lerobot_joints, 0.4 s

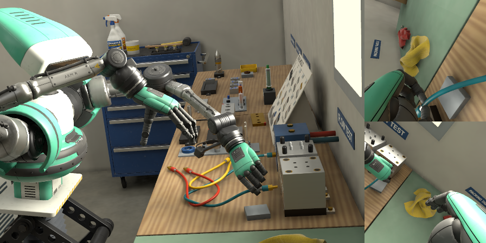R joints 8 116 27 124 101 -69 46, 437 -263 1143, 0 0 -100, 100 0 0, 96, tips 15 -12 123, 21 106 124, 4 106 125, -13 107 122, -28 104 102. L joints 105 13 -111 70 100 -27 -43, 643 -84 915, 54 2 -84, -3 100 1, 0, tips 17 -36 106, 18 -55 109, 7 -45 62, -10 -43 56, -22 -42 51. Torso joints 229. Base. Camera 644 -1457 1537, -13 95 -28, 99 11 -10
{"right_j1.pos": 8.4, "right_j2.pos": 115.8, "right_j3.pos": 27.3, "right_j4.pos": 123.9, "right_j5.pos": 101.1, "right_j6.pos": -68.9, "right_j7.pos": 45.7, "right_grip.pos": 100, "right_thumb_x.pos": 15.0, "right_thumb_y.pos": -12.0, "right_thumb_z.pos": 123.1, "right_index_x.pos": 21.1, "right_index_y.pos": 105.6, "right_index_z.pos": 124.2, "right_middle_x.pos": 4.0, "right_middle_y.pos": 106.3, "right_middle_z.pos": 125.3, "right_ring_x.pos": -12.5, "right_ring_y.pos": 106.7, "right_ring_z.pos": 121.6, "right_little_x.pos": -28.1, "right_little_y.pos": 104.3, "right_little_z.pos": 102.2, "left_j1.pos": 105.0, "left_j2.pos": 12.8, "left_j3.pos": -110.8, "left_j4.pos": 70.5, "left_j5.pos": 99.8, "left_j6.pos": -27.0, "left_j7.pos": -42.7, "left_grip.pos": 0, "left_thumb_x.pos": 16.9, "left_thumb_y.pos": -36.5, "left_thumb_z.pos": 106.3, "left_index_x.pos": 18.5, "left_index_y.pos": -55.5, "left_index_z.pos": 109.0, "left_middle_x.pos": 6.8, "left_middle_y.pos": -44.8, "left_middle_z.pos": 62.3, "left_ring_x.pos": -10.4, "left_ring_y.pos": -42.6, "left_ring_z.pos": 55.7, "left_little_x.pos": -21.9, "left_little_y.pos": -42.0, "left_little_z.pos": 50.7, "t1.pos": 229.5, "forward.pos": 0.0, "left.pos": 0.0, "turn_left.pos": 0.0}

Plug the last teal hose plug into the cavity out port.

{"right_j1.pos": 8.6, "right_j2.pos": 115.9, "right_j3.pos": 27.5, "right_j4.pos": 123.8, "right_j5.pos": 101.3, "right_j6.pos": -69.0, "right_j7.pos": 45.6, "right_grip.pos": 100, "right_thumb_x.pos": 14.9, "right_thumb_y.pos": -12.0, "right_thumb_z.pos": 123.1, "right_index_x.pos": 21.1, "right_index_y.pos": 105.6, "right_index_z.pos": 124.3, "right_middle_x.pos": 3.9, "right_middle_y.pos": 106.3, "right_middle_z.pos": 125.3, "right_ring_x.pos": -12.6, "right_ring_y.pos": 106.7, "right_ring_z.pos": 121.6, "right_little_x.pos": -28.2, "right_little_y.pos": 104.3, "right_little_z.pos": 102.2, "left_j1.pos": 102.5, "left_j2.pos": 10.6, "left_j3.pos": -110.8, "left_j4.pos": 65.7, "left_j5.pos": 102.1, "left_j6.pos": -27.5, "left_j7.pos": -44.9, "left_grip.pos": 0, "left_thumb_x.pos": 18.9, "left_thumb_y.pos": -46.3, "left_thumb_z.pos": 101.3, "left_index_x.pos": 20.4, "left_index_y.pos": -45.4, "left_index_z.pos": 102.9, "left_middle_x.pos": 6.8, "left_middle_y.pos": -44.8, "left_middle_z.pos": 62.2, "left_ring_x.pos": -10.5, "left_ring_y.pos": -42.7, "left_ring_z.pos": 55.5, "left_little_x.pos": -21.3, "left_little_y.pos": -41.5, "left_little_z.pos": 50.9, "t1.pos": 228.1, "forward.pos": -0.1, "left.pos": 0.0, "turn_left.pos": 0.0}
